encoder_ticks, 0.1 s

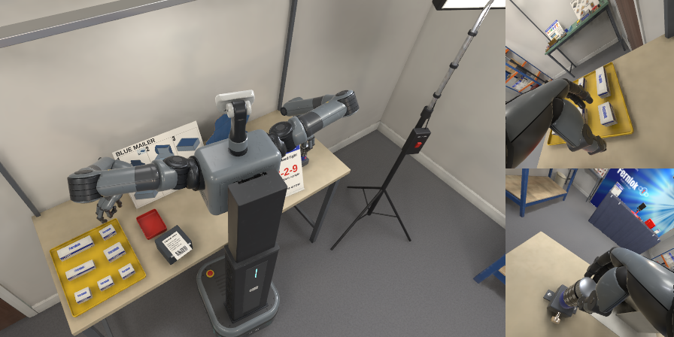R joints 79 111 -113 123 99 -88 -165, 275 -501 1008, 1 -1 -100, -100 -9 -1, 36, tips 17 19 124, 26 71 125, 6 72 124, -13 40 67. L joints 74 113 -110 121 -114 82 -32, 279 490 996, 0 0 -100, 48 -88 0, 71, tips 17 -3 124, 27 -90 125, 6 -90 125, -13 -40 67. Torso joints 785. Base. Camera -695 363 2290, 56 -32 -76, -44 -89 5
2946,3311,763,3447,3176,1043,175,36,17,19,124,26,71,125,6,72,124,-13,40,67,2895,3335,796,3428,751,2983,1683,71,17,-3,124,27,-90,125,6,-90,125,-13,-40,67,785,0,0,2048

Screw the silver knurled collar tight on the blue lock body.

2946,3312,763,3448,3176,1043,176,34,17,18,124,26,71,124,6,68,124,-13,40,67,2894,3335,796,3428,751,2983,1683,71,16,-3,124,28,-90,125,6,-90,125,-13,-40,67,785,0,0,2048
